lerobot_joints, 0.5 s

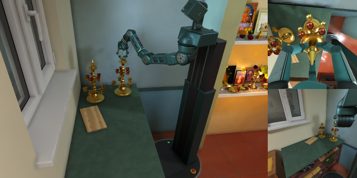R joints 73 64 70 18 -97 160, 287 -563 362, 0 0 -100, -71 70 0, 26, tips 0 -22 152, 19 11 153, -18 10 152. Torso joints 680. Base. Camera 947 925 1019, -40 -76 -51, -89 45 3
{"j1.pos": 73.0, "j2.pos": 64.2, "j3.pos": 69.6, "j4.pos": 17.9, "j5.pos": -96.9, "j6.pos": 159.6, "grip.pos": 18, "thumb_x.pos": 0.0, "thumb_y.pos": -21.6, "thumb_z.pos": 152.1, "index_x.pos": 19.1, "index_y.pos": 11.0, "index_z.pos": 152.6, "middle_x.pos": -17.7, "middle_y.pos": 10.2, "middle_z.pos": 152.2, "t1.pos": 680.1, "forward.pos": 0.0, "left.pos": 0.0, "turn_left.pos": 0.0}

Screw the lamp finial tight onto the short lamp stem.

{"j1.pos": 76.7, "j2.pos": 76.8, "j3.pos": 39.3, "j4.pos": 42.5, "j5.pos": -108.0, "j6.pos": 109.5, "grip.pos": 14, "thumb_x.pos": 0.0, "thumb_y.pos": -20.0, "thumb_z.pos": 152.1, "index_x.pos": 16.3, "index_y.pos": 9.3, "index_z.pos": 152.6, "middle_x.pos": -14.6, "middle_y.pos": 8.7, "middle_z.pos": 152.2, "t1.pos": 680.1, "forward.pos": 0.0, "left.pos": 0.0, "turn_left.pos": 0.0}
